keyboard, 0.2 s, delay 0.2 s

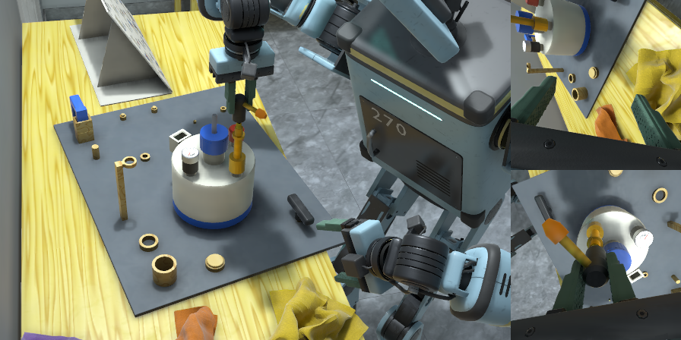R 14 768 1045, 0 100 0, -93 0 -36, 26. L 188 876 774, -48 62 62, 38 79 -48, 90. Base. Camera 1911, 4 67 74, 100 -6 0

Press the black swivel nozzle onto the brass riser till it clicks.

R> d1 f5 x26
